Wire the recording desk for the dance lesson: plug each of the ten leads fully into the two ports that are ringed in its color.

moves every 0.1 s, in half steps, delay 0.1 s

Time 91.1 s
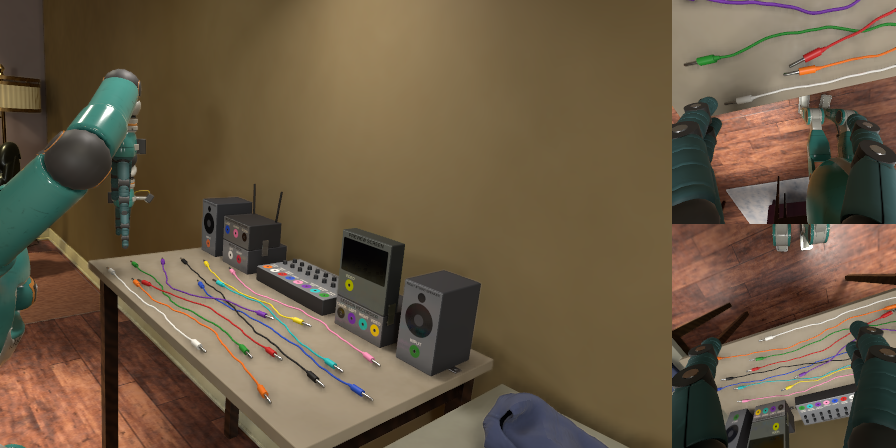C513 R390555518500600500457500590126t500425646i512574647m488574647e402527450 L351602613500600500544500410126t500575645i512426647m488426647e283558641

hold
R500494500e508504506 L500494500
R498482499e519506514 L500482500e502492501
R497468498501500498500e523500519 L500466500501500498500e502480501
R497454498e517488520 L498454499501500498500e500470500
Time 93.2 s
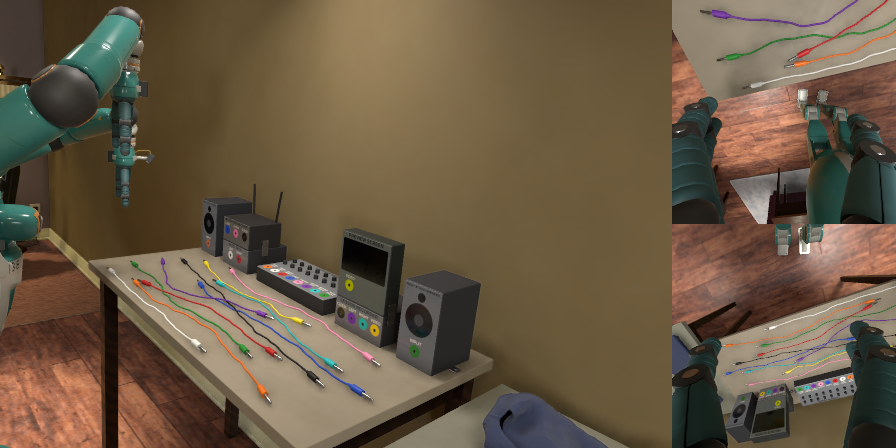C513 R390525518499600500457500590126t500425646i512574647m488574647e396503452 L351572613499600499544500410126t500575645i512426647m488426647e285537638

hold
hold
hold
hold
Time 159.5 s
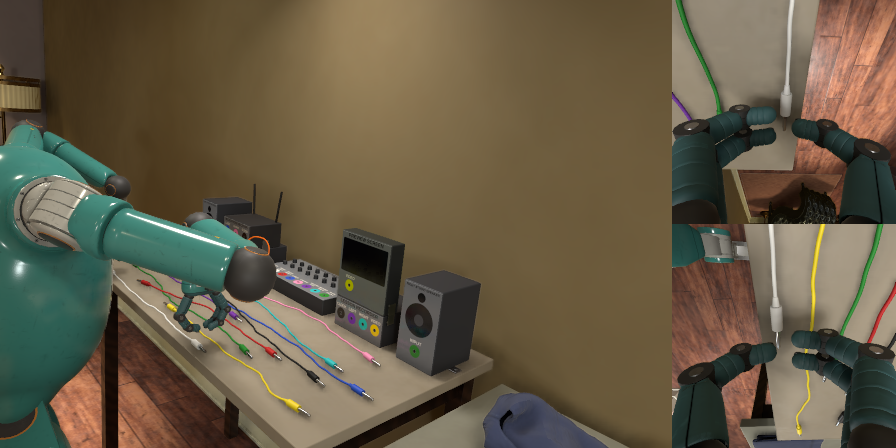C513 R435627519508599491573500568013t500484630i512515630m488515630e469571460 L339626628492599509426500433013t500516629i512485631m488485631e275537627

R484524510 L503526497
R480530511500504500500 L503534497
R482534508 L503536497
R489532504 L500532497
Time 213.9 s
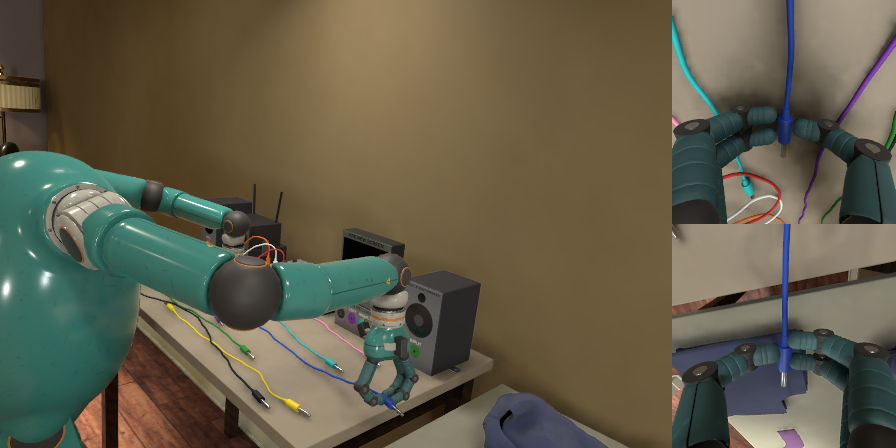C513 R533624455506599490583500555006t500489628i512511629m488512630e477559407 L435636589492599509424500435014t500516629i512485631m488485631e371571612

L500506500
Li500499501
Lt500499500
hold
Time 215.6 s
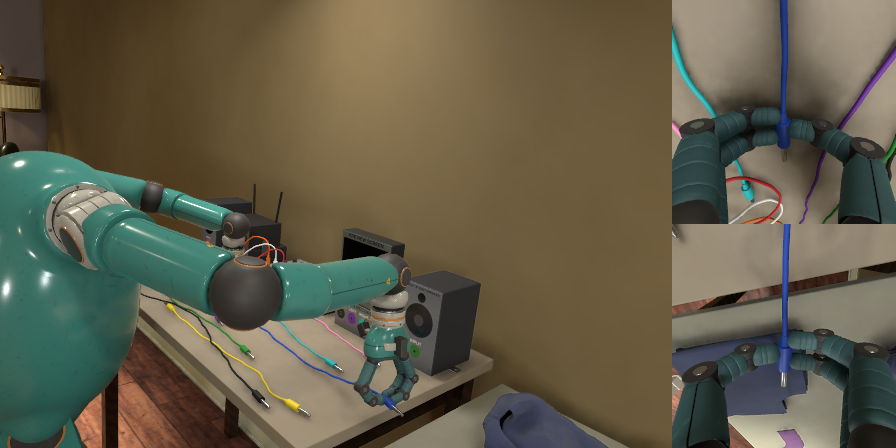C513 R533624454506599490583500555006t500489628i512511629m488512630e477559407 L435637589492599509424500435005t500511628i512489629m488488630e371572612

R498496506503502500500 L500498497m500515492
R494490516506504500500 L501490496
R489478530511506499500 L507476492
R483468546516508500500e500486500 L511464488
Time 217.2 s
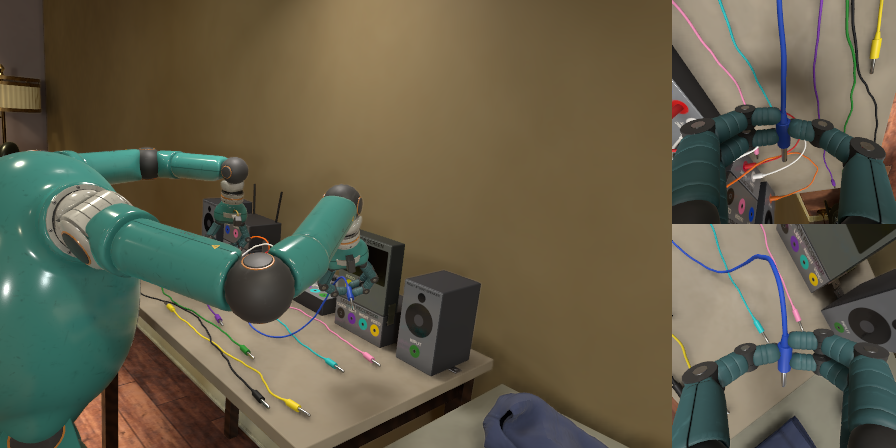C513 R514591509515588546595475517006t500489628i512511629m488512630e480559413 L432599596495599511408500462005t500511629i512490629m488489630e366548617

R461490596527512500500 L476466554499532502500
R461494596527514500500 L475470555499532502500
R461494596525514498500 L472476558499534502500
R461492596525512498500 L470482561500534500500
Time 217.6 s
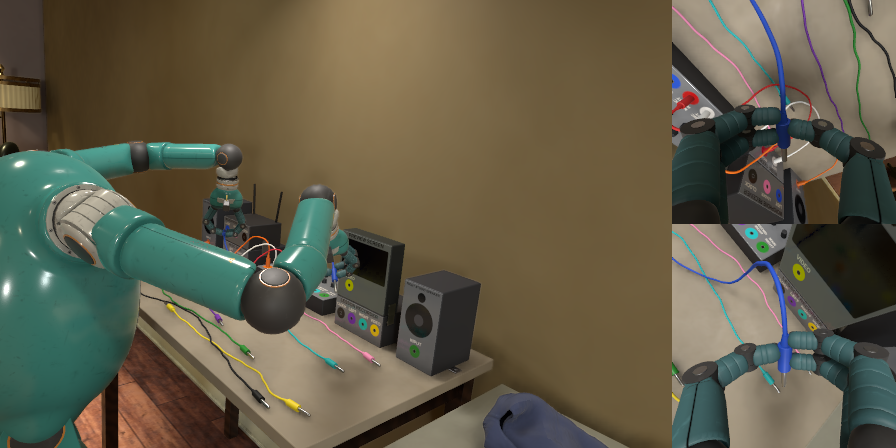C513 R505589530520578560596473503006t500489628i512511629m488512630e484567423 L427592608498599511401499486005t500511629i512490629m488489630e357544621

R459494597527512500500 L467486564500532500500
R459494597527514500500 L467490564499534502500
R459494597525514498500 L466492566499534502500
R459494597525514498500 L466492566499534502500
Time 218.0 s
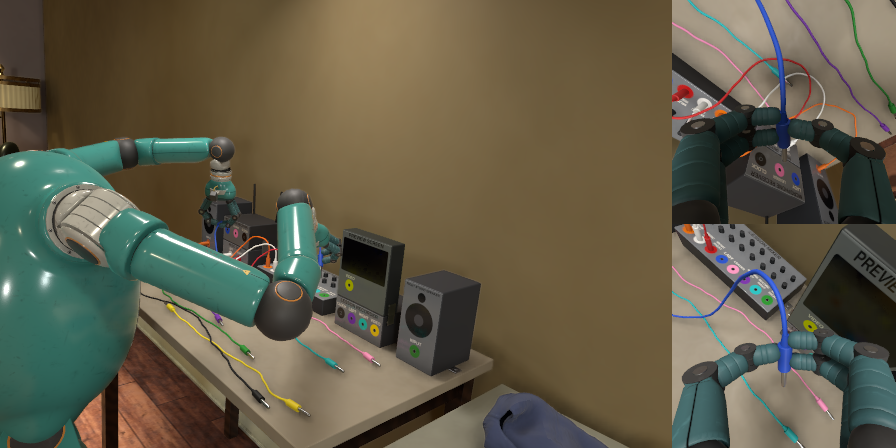C513 R497587551527565571596473489006t500489628i512511629m488512630e486577438 L420589622501599511401499511005t500511629i512490629m488489630e347543623

R458494596525512498500 L466490566500532500500
R459494597527512500500 L466492566500534500500
R461494596527514500500 L465490567499534502500
R461498596525514498500e466542590 L466492566499534502500e467490501
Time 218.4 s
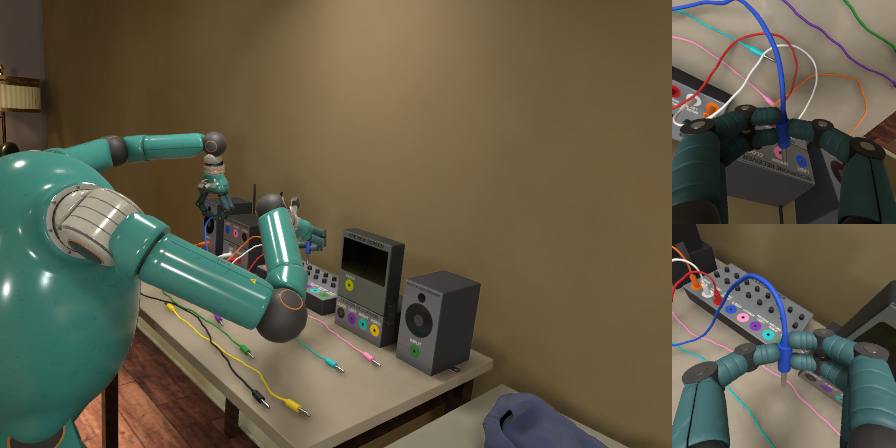C513 R488585573534551579594476475006t500489628i512511629m488512630e484587458 L413587637504599511406500535005t500511629i512490629m488489630e338542624

R464504596527514497500e460540585 L467498564497534500500
R466514596528514498500e448546580 L470506561498534499500
R472528592528514498500e438552573 L470522559500532500500
R476538591528514498500e431552567 L474530557500532500500
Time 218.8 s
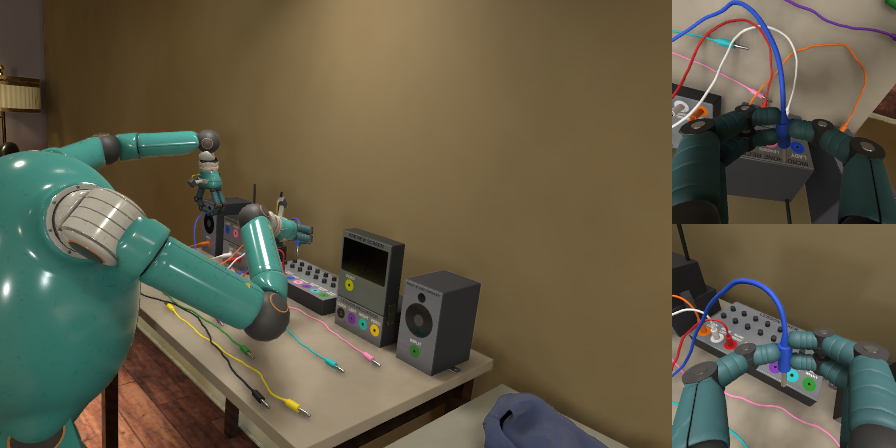C513 R481586591542537583591481463006t500489628i512511629m488512630e475597477 L407587649506599509416500554005t500511629i512490629m488489630e331542624

R480548586528514498500e423550560 L478544552499532502500
R484556582525514498500e419544556 L485552548500530500500
R489560573523512499500e422536549 L491556540500526500500e506534502
R494560558518510497500e433526540 L498554533500518500500
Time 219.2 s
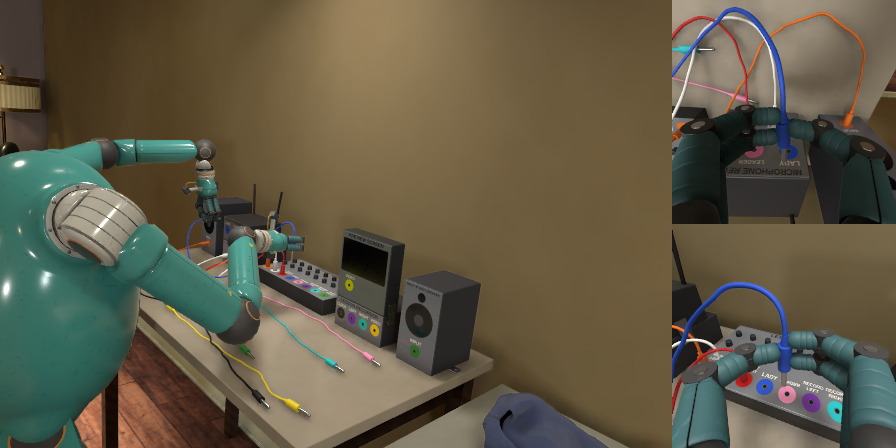C513 R476596612551518584586490450006t500489628i512511629m488512630e459607490 L402597662508599508432500574005t500511629i512490629m488489630e329545625

R500554540513506498500e452518527 L503546524500512500500
R502542525508504499500e469510518 L507534517
R505530512 L506524508500502500500
R503518505 L506514502
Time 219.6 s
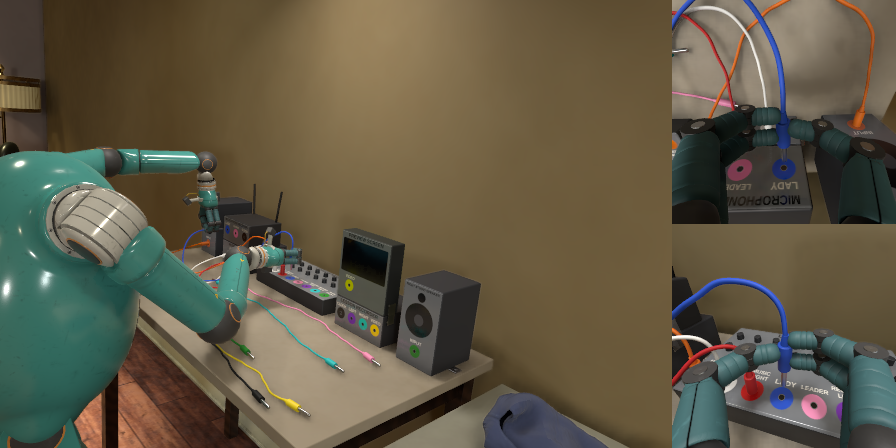C513 R475606621555510583583494445006t500489628i512511629m488512630e448611497 L402607667508599507438500579005t500511629i512490629m488489630e332551625

R503508500
R501504498
hold
hold
R500504500 L502498504501502498500
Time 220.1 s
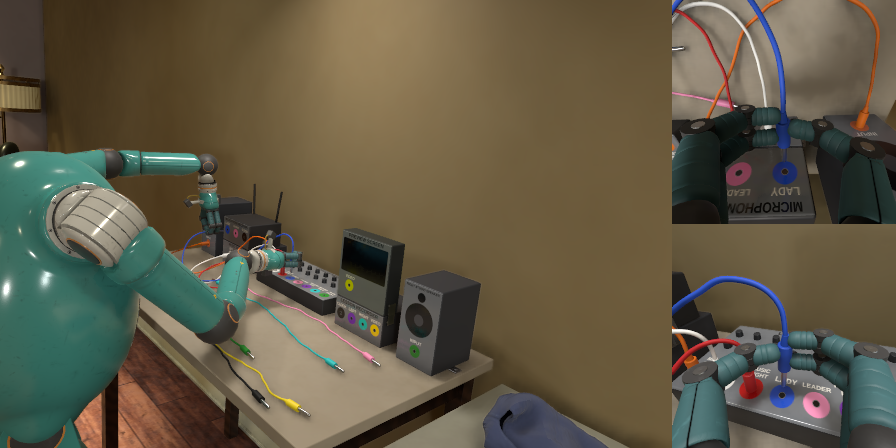C513 R475608621555510583583494445006t500489628i512511629m488512630e447611498 L403608667509599507438500579005t500511629i512490629m488489630e333552625

R497508500497500500500 L505498507
R497514500 L508498509503502497500
R497516500497500500500 L511498509501502496500
R497518500 L512498511
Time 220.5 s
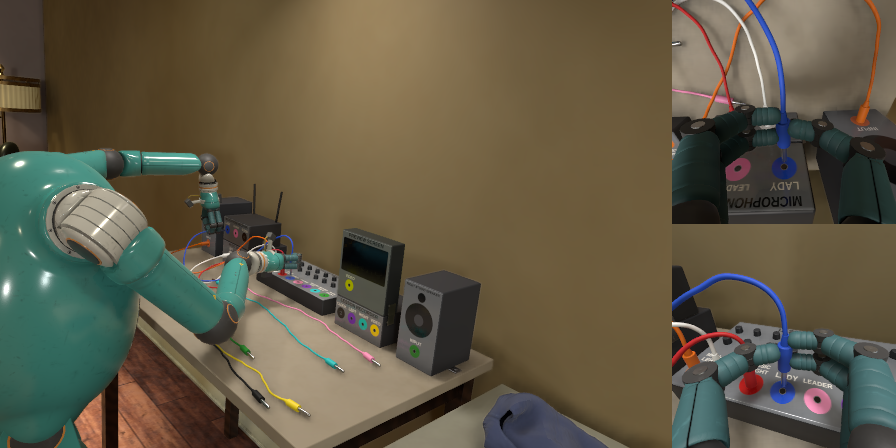C513 R475610621555512583583493445006t500489628i512511629m488512630e447611498 L404607668510599508439500580005t500511629i512490629m488489630e333552625

R497518500e486508498 L512498511
R500520500e481512497 L514498512
R501518498e480512498 L514500512
R501522498e480512498 L514502512
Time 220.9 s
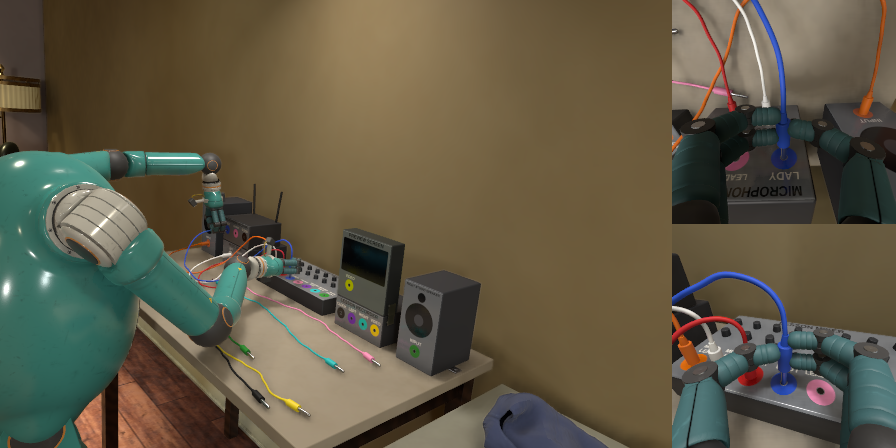C513 R475614621555512583583493445006t500489628i512511629m488512630e444613497 L407607670511599508440501580005t500511629i512490629m488489630e337552625

R500520500e480510498 L514500512
R500524500e480512498 L516500515
R500526500e480512498 L518500516
R501530499e486508498 L518500516
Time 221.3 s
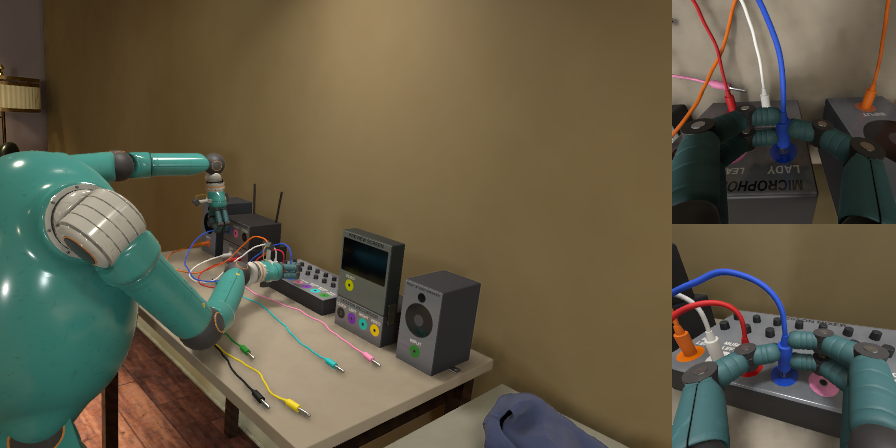C513 R475617621555511583584493445006t500489628i512511629m488512630e440615497 L409607673511599508440500580005t500511629i512490629m488488630e342553624

R501532499e489506498 L521500519
R503530500t500516490i500487493m500485492e487508497 L521500519
R503528500e486510498 L518498516
R501522499e490508496 L512498513
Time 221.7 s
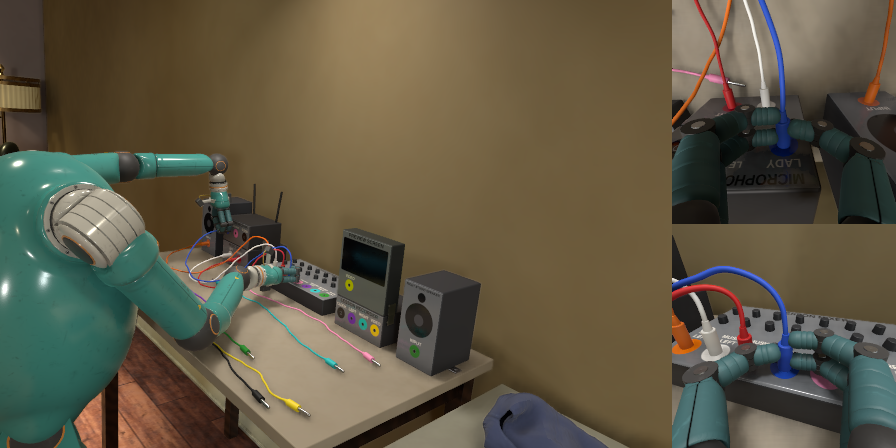C513 R475620621555511583584493446006t500489628i512511630m488512630e437616498 L411607674511599508440500580005t500511629i512490629m488488630e346553624

Re493506496
R503514500 L507498507
R503506500e493506496 L503498503
R503504500e493506496 L502498504501500498500
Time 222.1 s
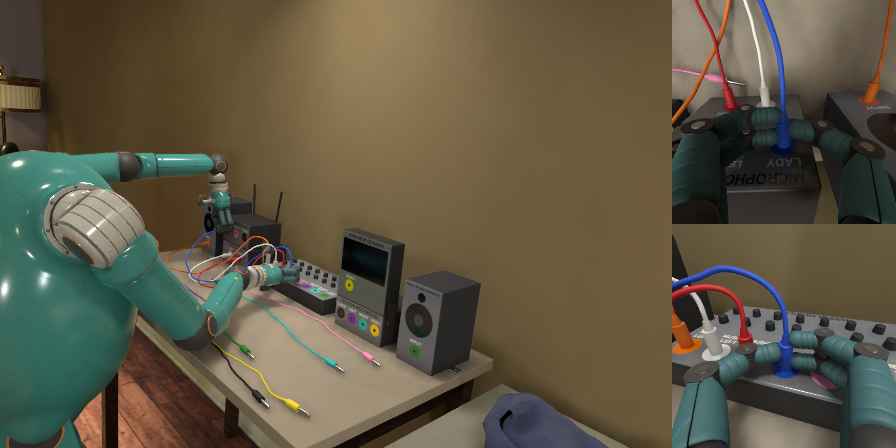C513 R474620621555512583584493446006t500489629i512512630m488512630e436616498 L411607674511599508440500580005t500511629i512490629m488489630e347553624

Re496504499
hold
hold
R503502500i500486492m500484492 L503500503
R501502498t500507499i500495501m500493500 L502500501t500493500i500503503m500505502
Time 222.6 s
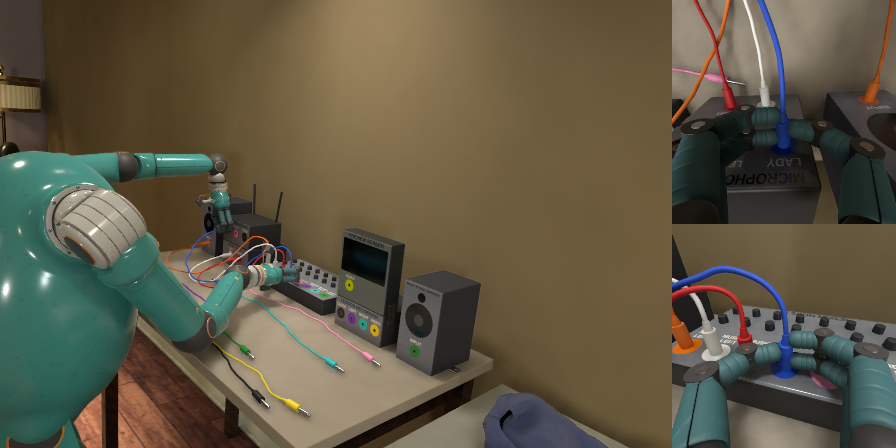C513 R475620621555512583584493446006t500489629i512511630m488512630e435617498 L411607674511599508440500580005t500511629i512490630m488489630e345553624

R497500495t500485513i500514512m500513512 L500494500t500516513i500482513m500484512
R492498488t500467516i500532516m500532515 L497488500t500538516i500461516m500462515
R484494475497498500500t500463513i500535513m500534512 L493480496499498502500t500541512i500461511m500461511
R474484463494496500500t500474506i500525506m500525506 L486468488499494502500t500531505i500474504m500473504
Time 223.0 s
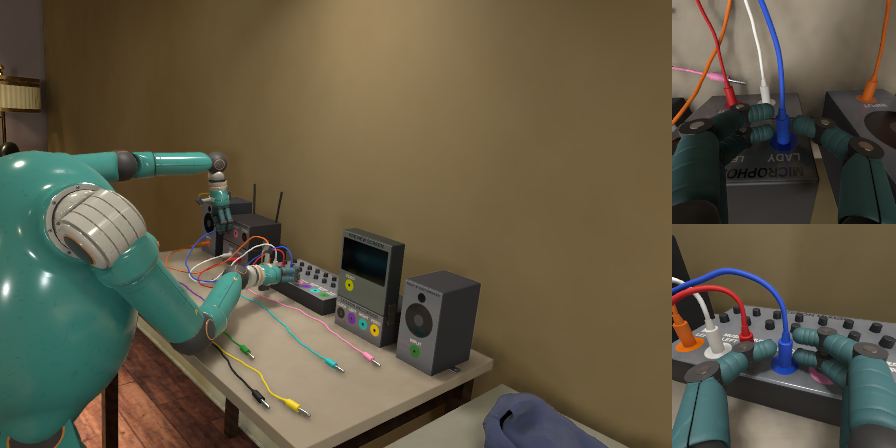C513 R474619619555512583583493445027t500478640i512522641m488522641e435618496 L411606674512599509440500580030t500523640i512476641m488476641e344552624

R457468455487490499500t500482501i500511501m500511501 L477462475499488502500t500513501i500486501m500486501
R453458448480486501500t500494499i500503500m500503500e543502458 L471466464499482502500i500494501
R457454443473482503500t500500499e560490462 L477478453499476502500t500502500
R467454441469478502500e569478470 L494490447497470503500
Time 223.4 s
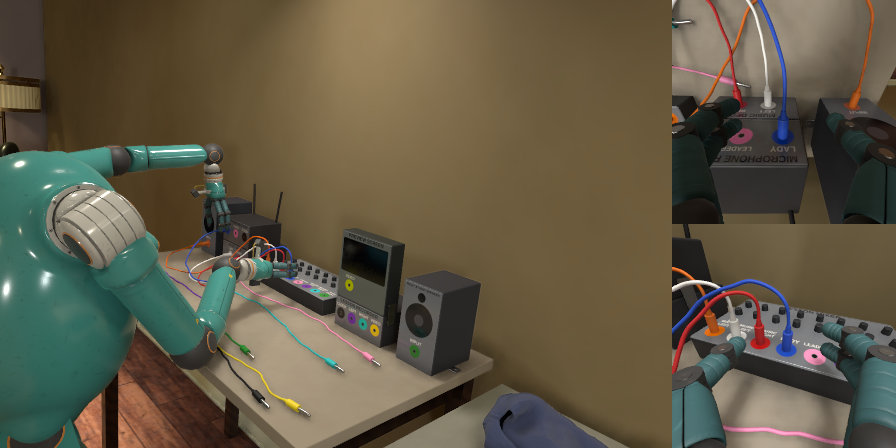C513 R466614610550520584587489451078t500451645i512546647m488546647e439621488 L407598669510599509433500575089t500553646i512447646m488447646e337549625

R488468438467478501500e575472470 L515504444497466503500t500501500
R512476438467478501500 L532506446497466503500
R533488436467478501500 L543510445497466503500
R547494435467476501500 L546510445497466503500
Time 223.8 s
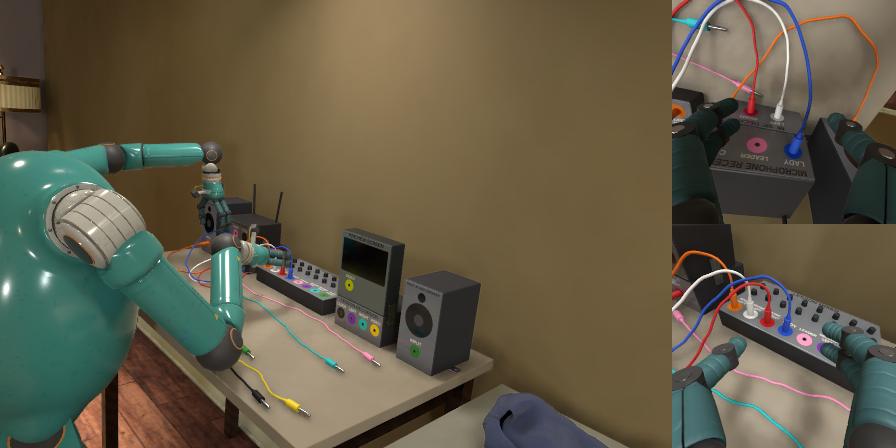C513 R463607597537539584593480469077t500452645i512546647m488546646e455616481 L409598658506599509418500557091t500554646i512446647m488446647e335548625

R553500434466478502500e578444451 L543512445497466503500e538502496
R551498436466478502500e571440453 L543510445499466502500e539500495
R550498435469478502500e561442455 L543510445499466502500e542504495
R550500435469478502500 L543512445496466502500
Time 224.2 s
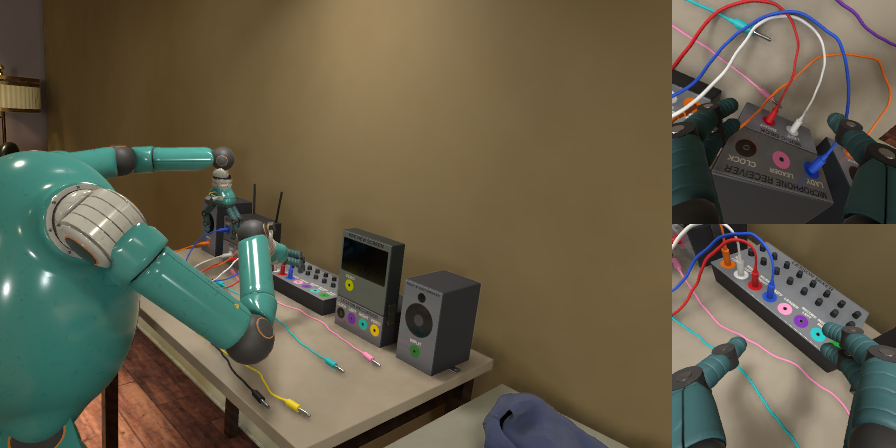C513 R473606582523559577596475490077t500452645i512546647m488546646e471605470 L418600646502600508406500534091t500554646i512446647m488446647e344549624

R550502435466478502500 L545512446496466502500
R548498436466478502500 L545508446499466502500
R548500436469478502500 L543510445499466502500
R548500436469478502500 L543512445497466503500
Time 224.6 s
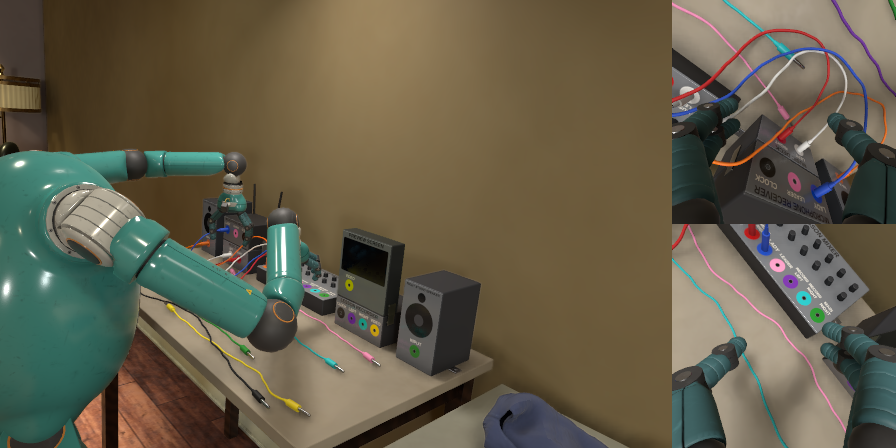C513 R482606570513574566597475509077t500452645i512546647m488546646e481593462 L426602635500600505401499513091t500554646i512446647m488446647e354551622

R550500435467478501500 L545510446497466503500
R550500437467480501500 L543510448499466502500
R550500437467480501500 L543510445499466502500
R548500436467478501500 L543512445497466500500e547502477
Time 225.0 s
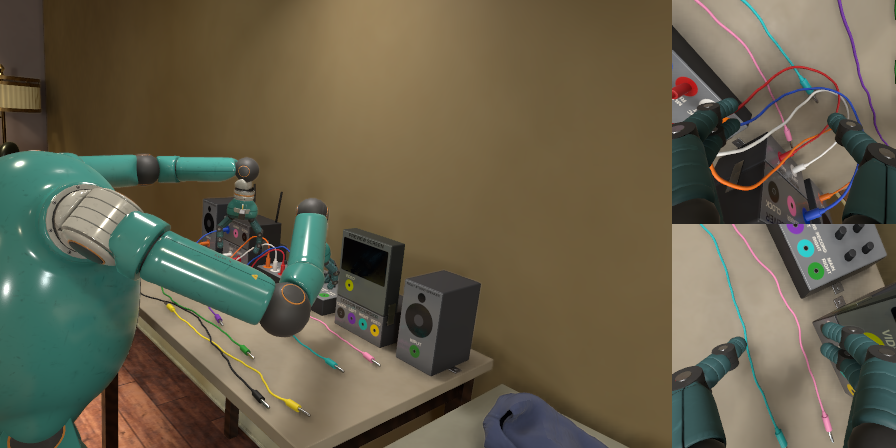C513 R494607554502589546593482532077t500452645i512546647m488546646e486583457 L437604621496600502401496484091t500554646i512446647m488446647e364553618

R548502436468478503500 L543510445497468500500
R550504437469480502500 L545510446499468502500
R551512436470480500500 L545522443497468503500
R551522436470480500500 L546528445496470502500
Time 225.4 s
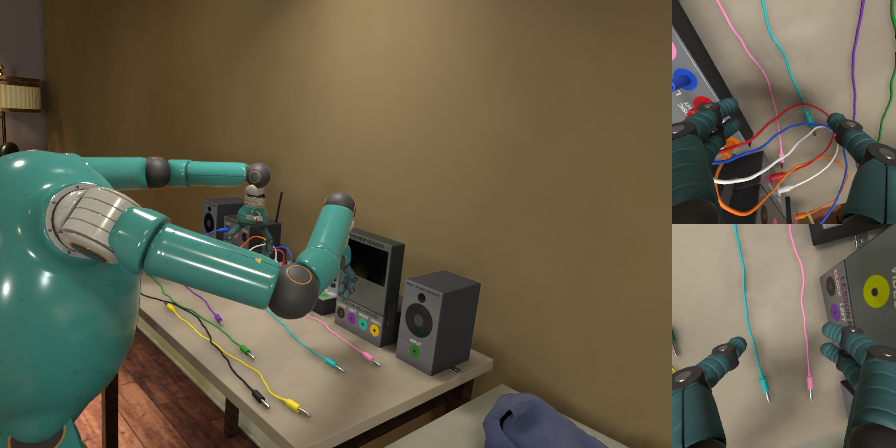C513 R505607539495597524586492550077t500452645i512546647m488546646e488575457 L446606609494600499408495461091t500554646i512446647m488446647e375554613

R555536434473482500500 L549538442497472500500
R555548434476484500500 L549546442499476502500
R550552440480488498500 L546550447499480502500
R544548450484490500500 L541544453500482500500
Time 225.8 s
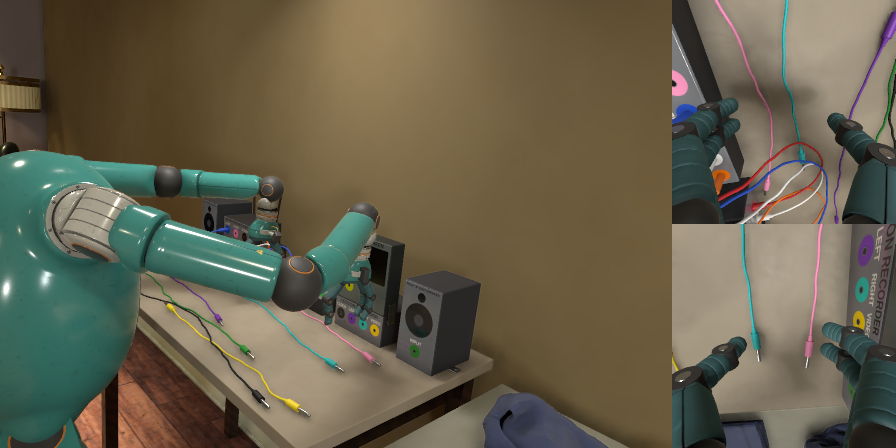C513 R516614525493600504579504562077t500452645i512546647m488546646e489572456 L456614597493600495419492443091t500554646i512446647m488446647e385559604

R532534464489492501500 L529532467500488500500
R519520479493496499500 L517520480500494500500
R508510491 L507508492
R503504497498500499500 L501502498498498499500
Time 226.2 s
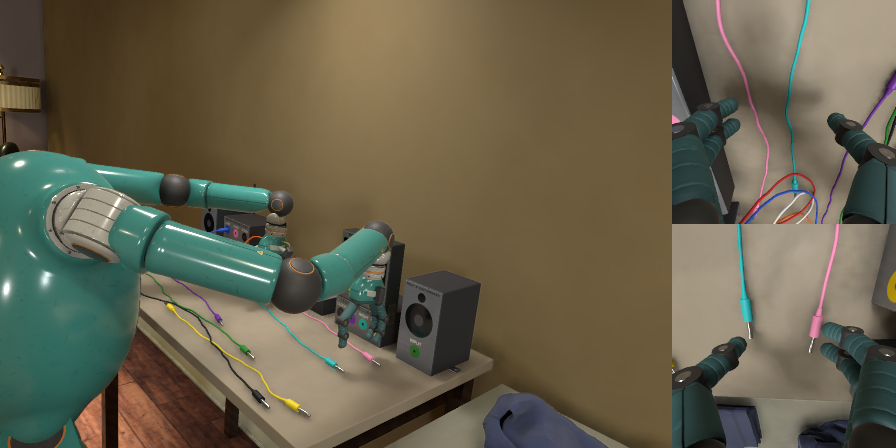C513 R524622516493600494575509565077t500452645i512546647m488546646e489572456 L463621589493600494425491435091t500554646i512446647m488446647e392563597

hold
L500500500500500500500
Rt500504498i500496497m500495497 Lt500496500i500504500m500504500
R500502503t500509493i500488487m500488487 L500500500t500488496i500512497m500512497
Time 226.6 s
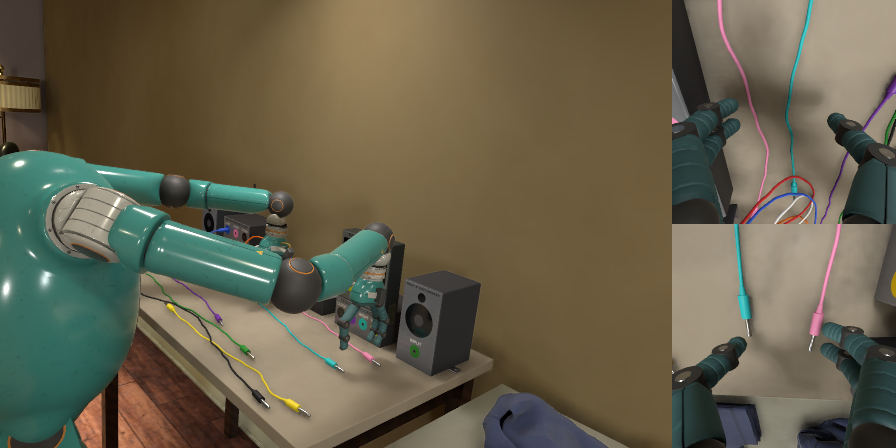C513 R524623516493600494575509565077t500452645i512546647m488546646e489573456 L463622589493600494425491434091t500554646i512446647m488446647e392563597

R502502504501500498500t500512487i500487485m500486485 L499502502500502500500i500512496
R503504505501502496500t500513486i500489487m500489487 L500504503503504500500t500491496i500513491m500513491
R503508505500504494500t500510490i500490494m500490494 L502504504503504500500t500495495i500514486m500514486
R505510507500504494500i500490498m500490498 L502502504503504500500t500492491i500512488m500512487
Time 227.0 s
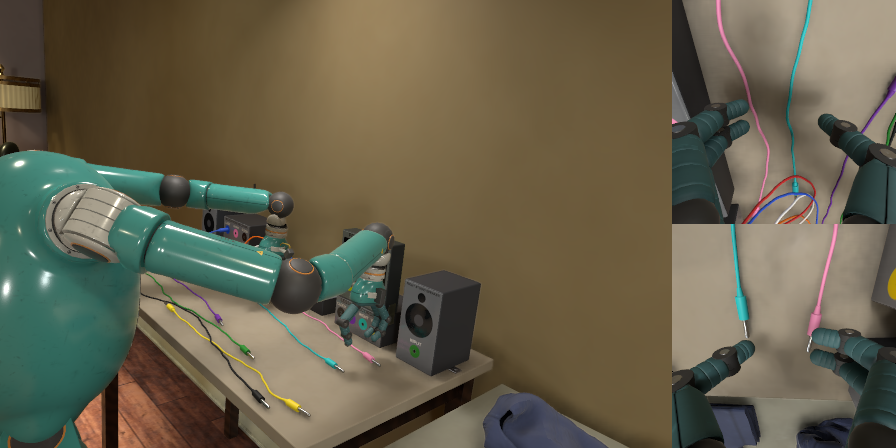C513 R524623516494600494575508565053t500463637i512533634m488533634e489573456 L463622589493600494425491435069t500543642i512458644m488457644e392563597

R506510508501502493500i500488500m500488500 L502504504503504500500t500488488i500510492m500511492
R506508508501504493500t500503500i500488500m500488500 L502504504506506500500t500490491i500509498m500510498
R506508508501504493500t500505501i500495500m500495500 L502504504i500512500m500512500
R506508508501504493500t500507501i500495500m500495500 L502502504503504500500t500497499i500512500m500512500
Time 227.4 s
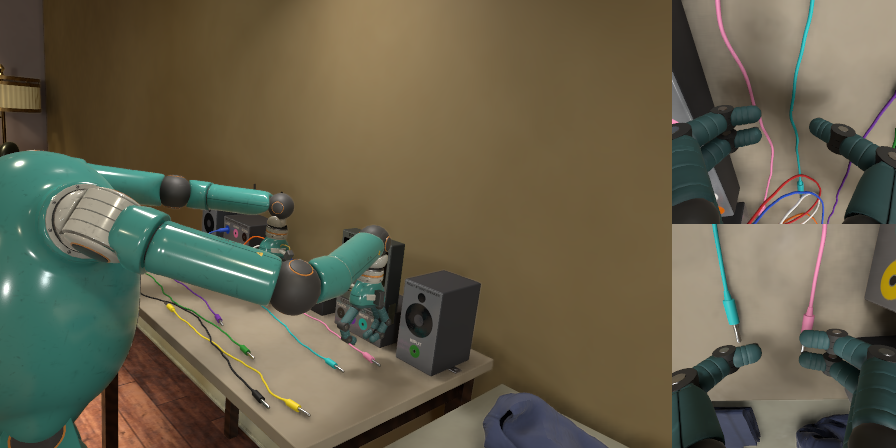C513 R526625518499600495578504563032t500471629i512520631m488520631e489574456 L464623590493600498422493438041t500531631i512473631m488473631e393563596

R505510507501504493500t500510501 L500504506503506500500t500497500i500506500m500505500
R505510507501504493500t500502499i500497499m500498499 L500504506503506500500t500494500i500505499m500505499
R506508508501502493500t500506496i500492497m500493497 L502504504503504500500t500489500m500503500
R505508510501502493500t500504500i500499500m500499500 L502504504504504501500t500497499m500503499
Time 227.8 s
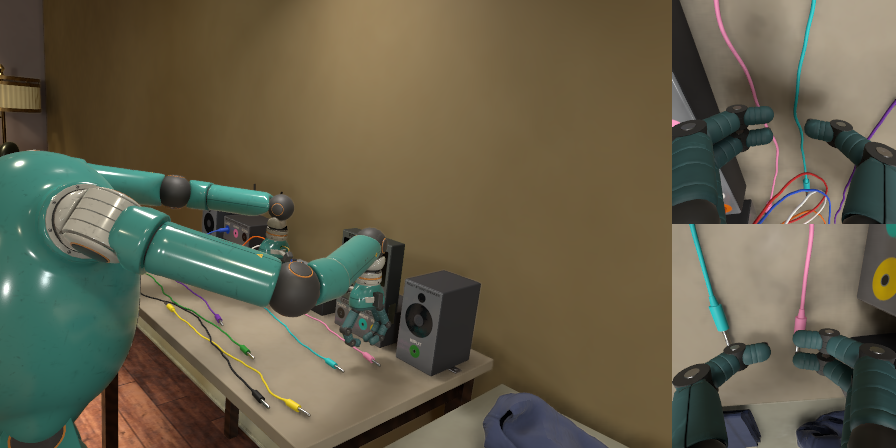C513 R527627520504600495580500561019t500480630i512516631m488515631e488575457 L464624591493600500420495441027t500527630i512483631m488483631e393563596

R506508508501504493500t500505501m500501501 L502504504506504500500t500493496i500507497m500507497
R506510508502504494500t500505499i500498499m500498499 L500504506504504498500t500496500i500501500m500501500
R506508508502504494500t500501500i500502500m500502500 L500504506503504500500m500499501
R506508508501504493500m500501500 L502504504503506500500t500499501i500499501m500499501
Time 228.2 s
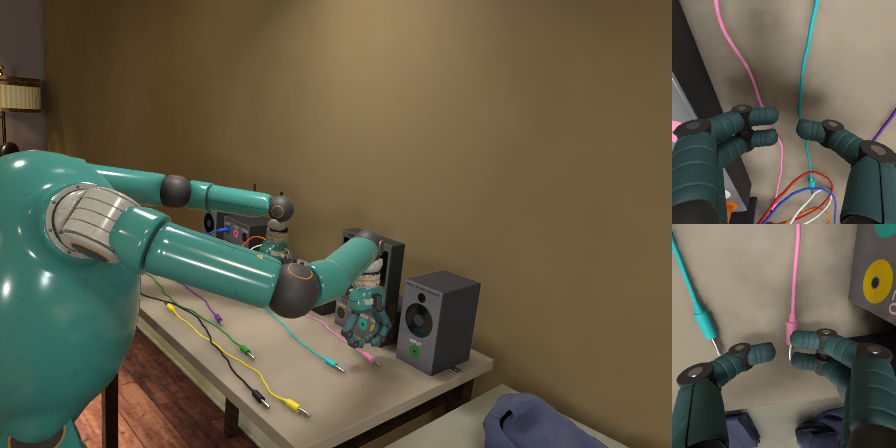C513 R528629522509600496581495559012t500484629i512513630m488514630e488576458 L464624592494600504418497443014t500519627i512488629m488488629e393563596

R505508510501504493500 L502502504503506500500t500494497i500505498m500505498
R503510508500504494500 L502504504504504501500t500499500i500499500m500499500
R505512507500504494500 L500504506504504501500i500498501
R506516505500502494500 L502504504503506500500
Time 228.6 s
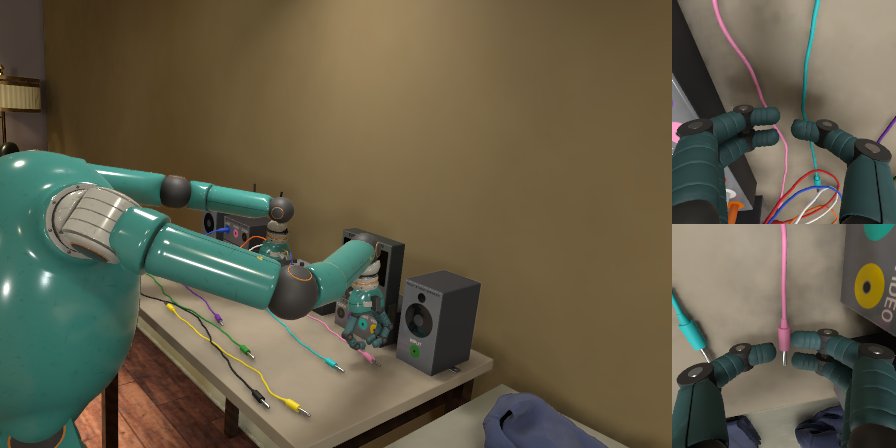C513 R529631524514599496582491556013t500484629i512515630m488514630e488577459 L464625594493600507416498446008t500514627i512489629m488489629e393563595

R505524504501502496500 L502504504503506500500
R500528503 L502504504503504500500
R500528500 L502502504503504500500
R500520500 L502502504
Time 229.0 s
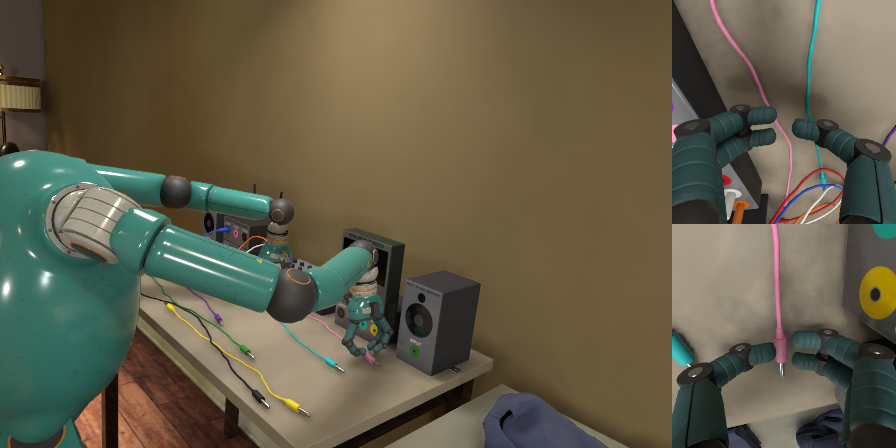C513 R530635524516599496583488555013t500484629i512515630m488514630e487579459 L465626594494599509414499449013t500516629i512486631m488486630e394563595

R500512500 L502502501503502500500
hold
hold
Rt500499501
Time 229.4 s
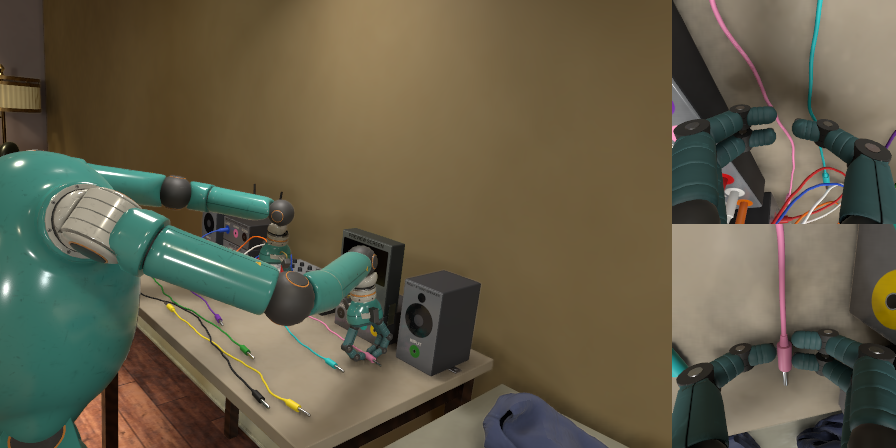C513 R530638525516599496583488555013t500484628i512515630m488514630e487580460 L465626595494599511413500451013t500516629i512485631m488485630e394563595

Rt500499502
Rt500503502i500496501m500496501
Rt500504501
Ri500495500m500495500
Rt500498501i500495500m500501500
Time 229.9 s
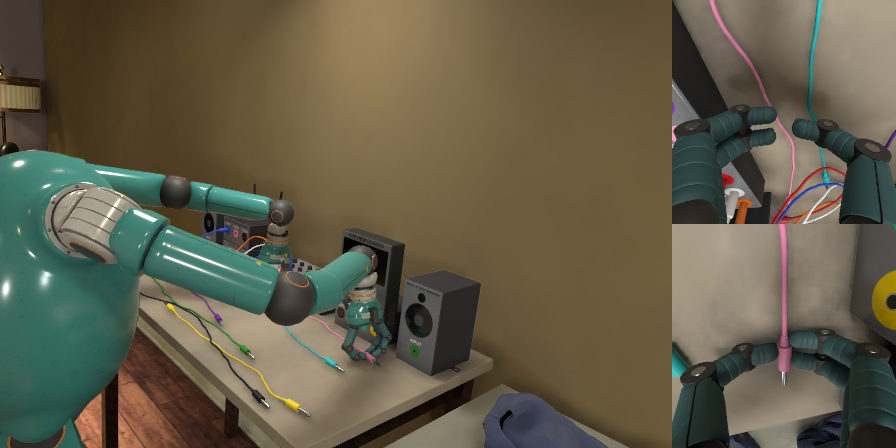C513 R530638525516599496583488555009t500487629i512512631m488513631e487580460 L465626595494599511413500450013t500516629i512485631m488485630e394563595

Rt500502499i500497499m500497498
Rt500509495i500493496m500491495
Rt500515490i500489492m500486492
Rt500517489i500486491m500485491
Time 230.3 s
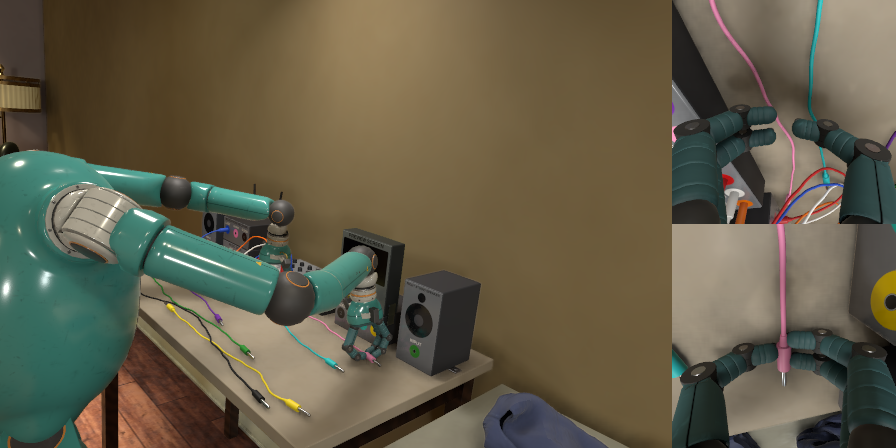C513 R530638525516599497583488555007t500487628i512510630m488512630e487580460 L465626595494599511413500450013t500516629i512485631m488485630e394563595

hold
Rm500485492
hold
hold
R498496496
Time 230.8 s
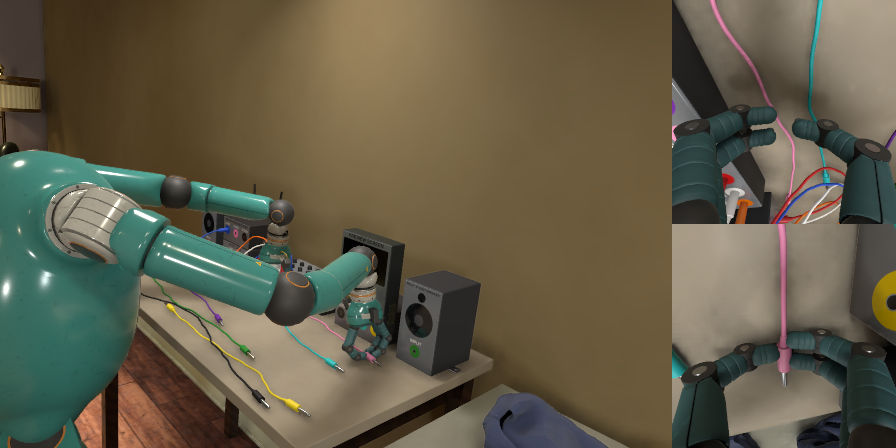C513 R530638525516599496583488555005t500488628i512509629m488511630e487580460 L465626595494599511413500450013t500516629i512485631m488485630e394563595

R497488492
R493472483
R486458474500502500500e508478467
R476448460499506502500e508474454
